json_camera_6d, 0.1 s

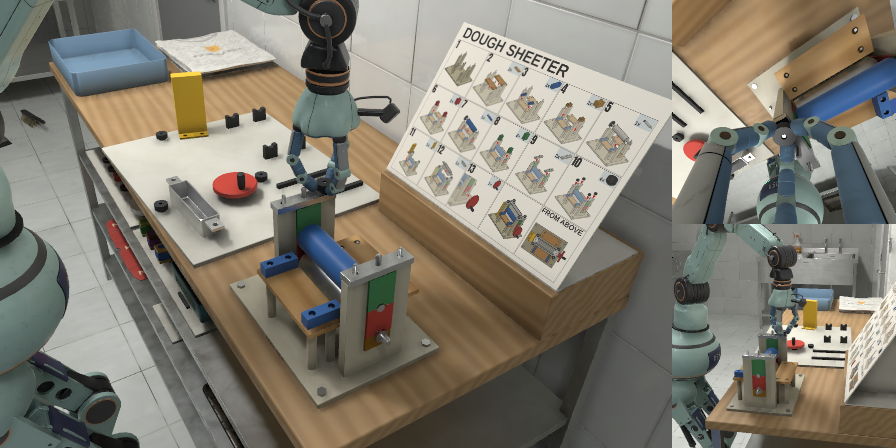R -18 -64 915, -4 83 56, -51 47 -73, 19, tips 0 -18 146, 17 7 145, -12 12 146. Base. Camera 660, 2 -83 -56
{"arm": {"position": [-0.018, -0.064, 0.915], "rotation": [0.862, 0.310, -0.401, -0.505, 0.466, -0.726], "gripper": 0.019, "thumb": [0.000, -0.018, 0.146], "index": [0.017, 0.007, 0.145], "middle": [-0.012, 0.012, 0.146]}, "base": [0.000, 0.000, 0.000]}

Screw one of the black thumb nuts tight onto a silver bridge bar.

{"arm": {"position": [-0.014, -0.065, 0.914], "rotation": [0.767, 0.384, -0.514, -0.641, 0.410, -0.649], "gripper": 0.004, "thumb": [0.000, 0.006, 0.132], "index": [-0.013, -0.002, 0.127], "middle": [0.009, -0.016, 0.124]}, "base": [0.000, 0.000, 0.000]}
